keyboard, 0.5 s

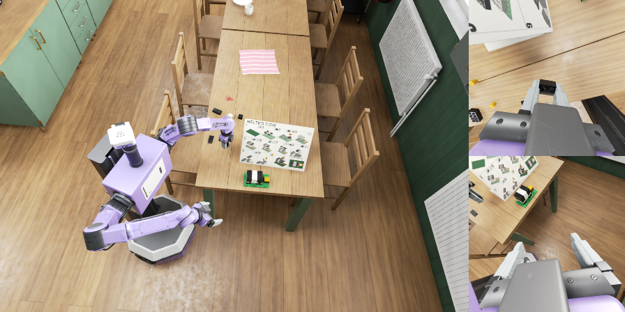R -48 1339 552, 51 76 40, 61 0 -79, 94. L 10 1563 1105, 0 100 1, -56 0 -83, 30. Base. Camera 2431, 3 84 55, 100 -4 0

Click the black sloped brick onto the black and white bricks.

L> d73 r5 s91 q15 x30
